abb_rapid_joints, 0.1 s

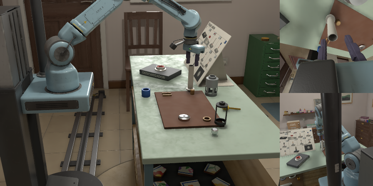R joints -20 47 -24 80 2 67 -60, 656 65 163, 0 0 -100, 55 -83 -1, 44. Torso joints 537. Base. Camera 328 -1369 612, 6 92 -39, 100 -7 -1
MoveAbsJ [-19.8,46.8,-23.8,80.3,2.4,67.3,-60.4], vmax, fine, tool0;
g_MoveTo 43.6;
Set_torso [537.0];
Set_base [0.0,0.0,0.0];

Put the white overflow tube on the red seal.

MoveAbsJ [-19.9,48.7,-23.6,81.5,4.8,63.7,-60.1], vmax, fine, tool0;
